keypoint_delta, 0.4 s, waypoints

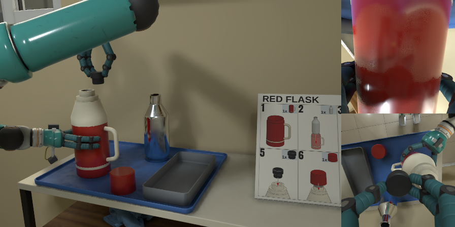R -214 89 928, -1 100 0, -88 -1 47, 32, tips 0 -25 145, 12 25 146, -12 23 146. L -265 305 984, 90 14 41, -41 -1 91, 104, tips 0 61 146, 12 -60 147, -12 -59 147. Base. Camera 431, -1 23 97, 100 3 0

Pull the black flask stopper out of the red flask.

R554549441484499502515500495t500535483i500471489m500471488 L499507500506502486494502514t500457497i500537499m500536499 B500500500
